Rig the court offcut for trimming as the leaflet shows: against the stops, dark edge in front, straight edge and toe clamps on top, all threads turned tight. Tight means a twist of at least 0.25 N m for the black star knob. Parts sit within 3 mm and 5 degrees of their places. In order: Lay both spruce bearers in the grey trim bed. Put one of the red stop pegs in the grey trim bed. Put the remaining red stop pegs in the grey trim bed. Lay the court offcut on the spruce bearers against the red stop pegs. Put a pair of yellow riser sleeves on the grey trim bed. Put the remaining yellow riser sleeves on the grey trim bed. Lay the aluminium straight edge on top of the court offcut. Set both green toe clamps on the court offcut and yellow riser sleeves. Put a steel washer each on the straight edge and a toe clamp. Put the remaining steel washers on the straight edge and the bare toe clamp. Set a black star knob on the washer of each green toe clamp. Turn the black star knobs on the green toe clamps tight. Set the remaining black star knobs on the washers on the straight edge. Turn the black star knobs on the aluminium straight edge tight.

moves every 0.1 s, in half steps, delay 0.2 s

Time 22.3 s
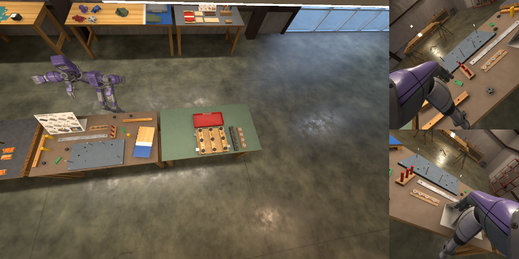C566 R163860510500600500496500400096t515488623i521606624m504606625r487607622e090819521 L266863505500600500504500600096t515512623i521394624m504394625r487393622e279866581

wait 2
L500502500
L501504499
L501506496500500503500
L501508493
Re500500500 L503512491500500503500e500510494
L503514489500500503500e499512493
L501516487499500504500e497514494
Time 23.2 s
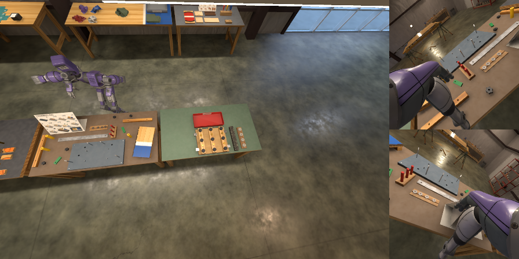C566 R163860510500600500496500400096t515488623i521606624m504606625r487607622e090819521 L266864504499600500504500600096t515512623i521394624m504394625r487393622e279866581

L503518486499500504500e499512496
L501520484500502506500e497516492
L500522480500502506500e498516487
L498524479499502504500e498514487
L497528477500502506500e498516490
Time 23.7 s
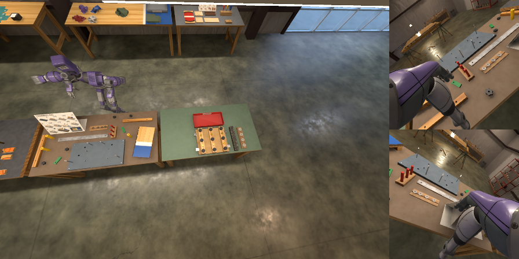C566 R163860510500600500496500400096t515488623i521606624m504606625r487607622e090819521 L267869501495600500504500600096t515512623i521394624m504394625r487393622e279870579

L494526475500504506500e498514487
L491526472499504504500e497516480
L488528469499504504500e497518480
L486528469499506504500e497514480
L484530468501506504500e497512477
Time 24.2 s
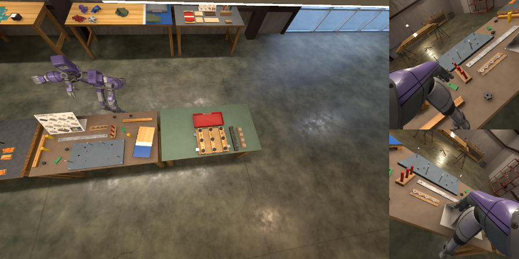C566 R163860510500600500496500400096t515488623i521606624m504606625r487607622e090819521 L266875494490600500507501600096t515512623i521394624m504394625r487393622e279874576

L483524466500506503500e497510477
L478524465499506501500e495512473
L477524466499508501500e495510473
L476522465500508500500e495506473
L476520465499508499500e495502473
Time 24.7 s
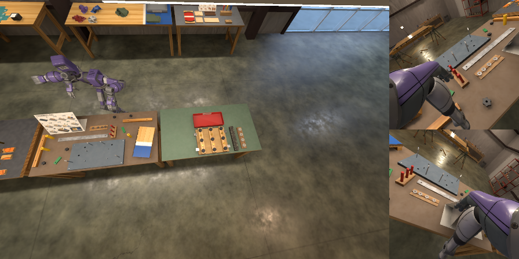C566 R163860510500600500496500400096t515488623i521606624m504606625r487607622e090819521 L261882485487599500512501599096t515512623i521394624m504394625r487393622e278876570

L476516465499508499500e494504472
L476518468500508497500e494502472
L476514468499506496500e494498472
L477512472499506496500e496496479
L479510473499506496500e496494479
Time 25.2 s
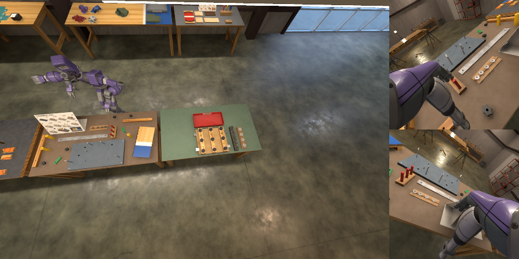C566 R163860510500600500496500400096t515488623i521606624m504606625r487607622e090819521 L255887476489599501520501598096t515512623i521394624m504394625r487393622e277877562

L483508475499506496500e496490479
L484506476499506493500e496492482
L486504480499506493500e497488486
L487504482499504496500e498488490
L490504485499504496500e498488490
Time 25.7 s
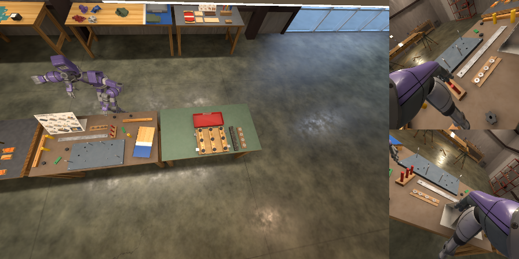C566 R163860510500600500496500400096t515488623i521606624m504606625r487607622e090819521 L250890469494600501525501597096t515512623i521394624m504394625r487393622e275875556

L493502487499504496500e499492493
L494502489499502496500e497492489
L494502492499502496500e499492493
L496502493e500492497
L499500496500500497500
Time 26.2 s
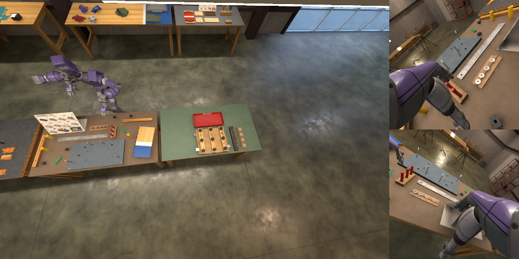C566 R163860510500600500496500400096t515488623i521606624m504606625r487607622e090819521 L247891465498600500529500596096t515512623i521394624m504394625r487393622e275873553

hold
hold
R477504492 L480506503
R452508484500502500500 L458512509
R422512471500504500500 L429520515
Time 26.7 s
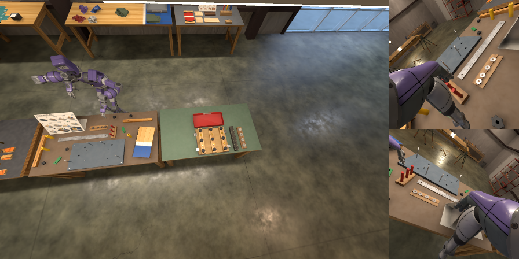C566 R163860510500600500496500400096t515488623i521606624m504606625r487607622e090819521 L247891464500600500529500596096t515512623i521394624m504394625r487393622e274872552

R401514464500506500500 L408526519
R391516460500506500500 L403528519
R386518459500506500500e394548536 L408526519
R385520457500506500500e397548548 L428522516
R384518459499506501500 L449514512
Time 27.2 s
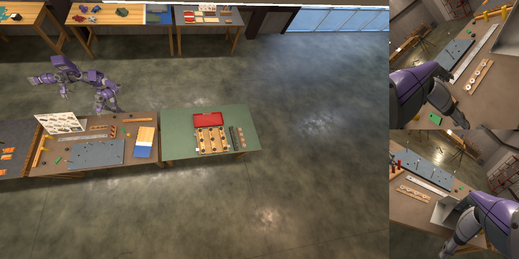C566 R142863502500600500493500400096t515488623i521606624m504606625r487607622e069827523 L229896468501600500529500596096t515512623i521394624m504394625r487393622e273874550

R386518459500506503500 L475506506
R386518459501508501500
R385518457500508500500
R386516459499506501500
R384518459499506501500
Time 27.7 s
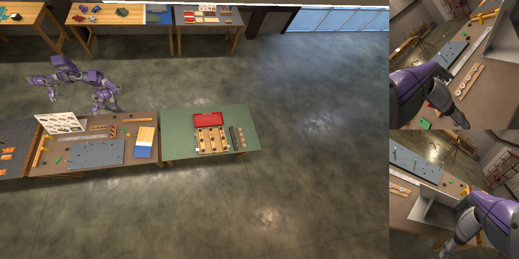C566 R112868491500600501487501401096t515488623i521606624m504606625r487607622e045841537 L217900470500600500529500596096t515512623i521394624m504394625r487393622e271877546

R385518457500506500500e462530558
R388518460500506500500
R399514463499506501500
R419512471499506501500
R446508481
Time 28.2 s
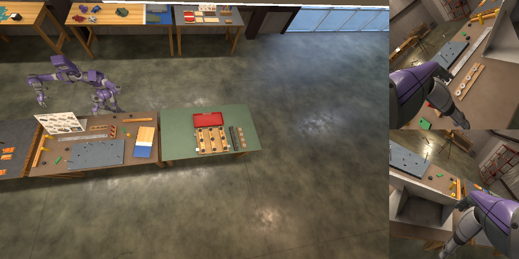C566 R082873480501600501482501402096t515488623i521606624m504606625r487607622e034851552 L217899470500600500529500596096t515512623i521394624m504394625r487393622e271877546

R473504490
hold
hold
hold
R500500500
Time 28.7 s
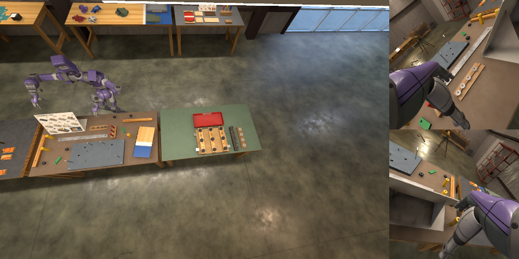C566 R069875475500600500479500402096t515488623i521606624m504606625r487607622e032854556 L217900470500600500529500596096t515512623i521394624m504394625r487393622e271877546

hold
B500503507
B500509518
B500516531
B499522542
B499527553
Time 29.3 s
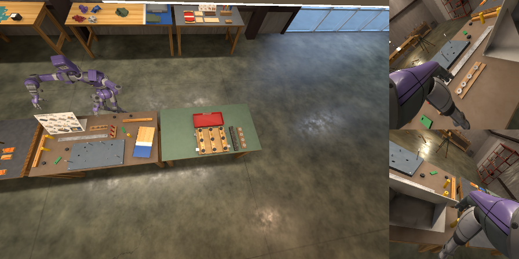C566 R073875473500600500482500402096t515488623i521606624m504606625r487607622e034854553 L221899472501600500527500596096t515512623i521394624m504394625r487393622e274877549

B499531562
B498534569
L503502500 B498535572
B498535571
B498535570
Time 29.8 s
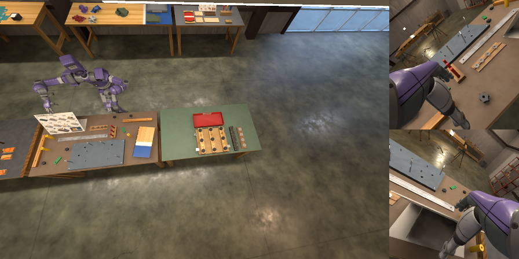C566 R114875461500600500501500400096t515488623i521606624m504606625r487607622e060854531 L259899488500600500507500600096t515512623i521394624m504394625r487393622e296877575

B498534568
B499530561
B499526552
B499520541
B500514530
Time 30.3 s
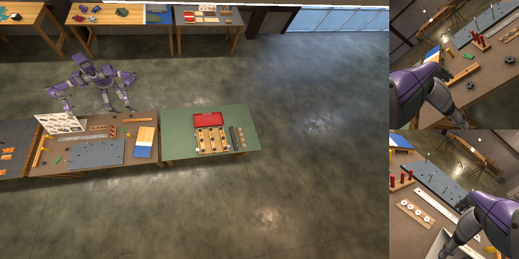C566 R168875457500600500526500403096t515488623i521606624m504606625r487607622e097854511 L302900520500600500482500598096t515512623i521394624m504394625r487393622e315877612

B500508517
L497500497500500500500 B501504508
B503505511
B507510524
B510517540
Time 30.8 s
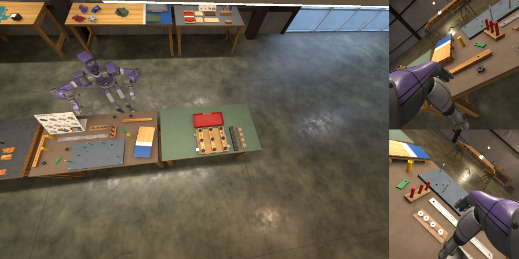C566 R188875459500600500535500406096t515488623i521606624m504606625r487607622e113854506 L315900534500600500473500596096t515512623i521394624m504394625r487393622e320877628

L507502501 B514523553
B516528563
B518531570
B519532575
B519533577
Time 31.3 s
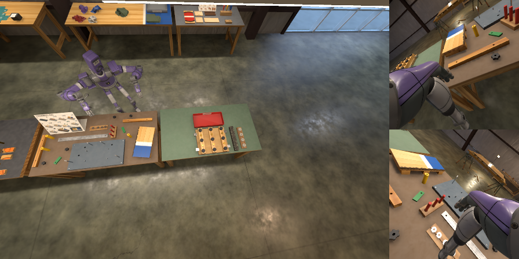C566 R221875460500600500549500413096t515488623i521606624m504606625r487607622e140854495 L335900554500600500459500591096t515512623i521394624m504394625r487393622e326877647

B518533576
B517532573
B516528565
B514524556
B511518544
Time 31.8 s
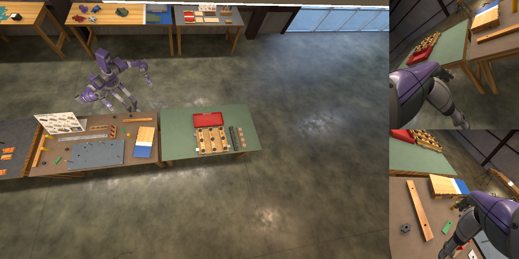C566 R280875475500600500571500429096t515488623i521606624m504606625r487607622e192854487 L364900596500600500436500576096t515512623i521394624m504394625r487393622e330877683

B508513532
B505507517
B503503508
B505502512
B511504525
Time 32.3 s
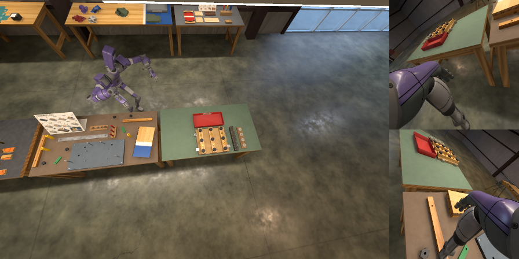C566 R309875490500600500580500441096t515488623i521606624m504606625r487607622e220854488 L375900622500600500425500566096t515512623i521394624m504394625r487393622e328877703

B518508540
B524511552
B528513563
B530515570
B532516574
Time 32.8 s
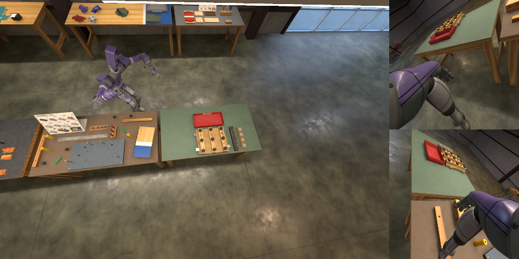C566 R329875498500600500586500450096t515488623i521606624m504606625r487607622e241854488 L380899637500600500418500558096t515512623i521394624m504394625r487393622e325877712

B534516577
B533516576
B531516573
B529514568
B526512560
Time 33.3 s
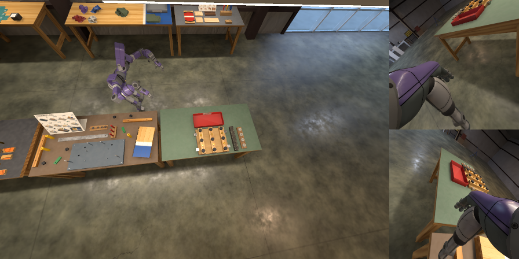C566 R376875529500600500597500475096t515488623i521606624m504606625r487607622e294854496 L389900677500600500406500534096t515512623i521394624m504394625r487393622e315877735

B521510548
B516507535
B510504523
hold
B503500501
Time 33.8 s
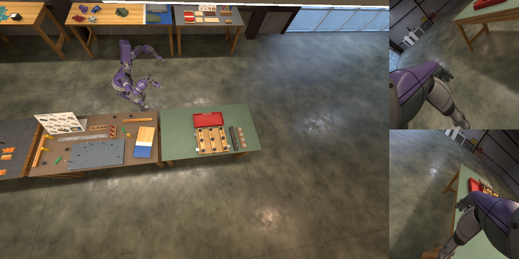C566 R405875561500600500600500494096t515488623i521606624m504606625r487607622e331854511 L387900708500600500401500514096t515512623i521394624m504394625r487393622e304877749

B507500499
B513500500
B519500500
B524500500
B529500500
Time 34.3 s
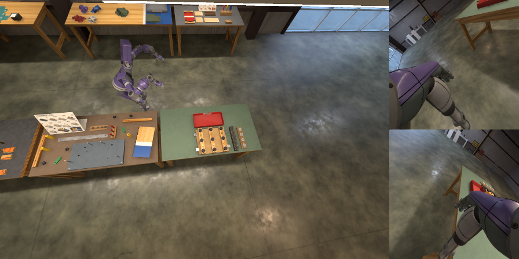C566 R409874563500600500600500496096t515488623i521606624m504606625r487607622e336854513 L389899710500600500401500513096t515512623i521394624m504394625r487393622e305877751

B533500501
B537500501
B542500500
B547500500
B550500500
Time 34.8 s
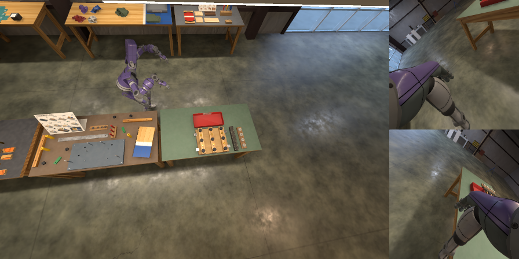C566 R424875566500600500600500496096t515488623i521606624m504606625r487607622e352854515 L404899712500600500401500512096t515512623i521394624m504394625r487393622e320877753

B554500501
B559500501
B562500501
B564500500
B567500500
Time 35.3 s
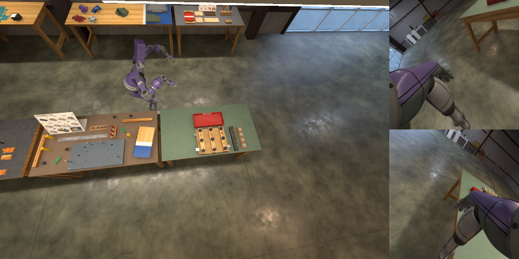C566 R451874570500600500600500496096t515488623i521606624m504606625r487607622e379854519 L431899716500600500401500512096t515512623i521394624m504394625r487393622e347877757

B570500500
B573500501
B574500501
B575500501
B577500500
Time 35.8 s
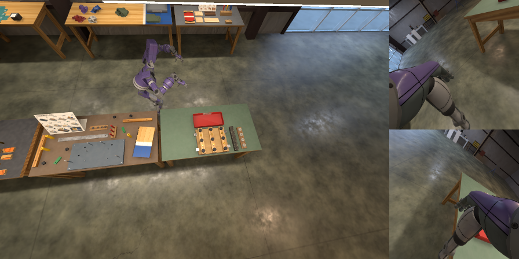C566 R487875575500600500600500497096t515488623i521606624m504606625r487607622e415854524 L467900721500600500401500512096t515512623i521394624m504394625r487393622e383877761

B576500500
B576500500
B577501501
B577501501
B575500501
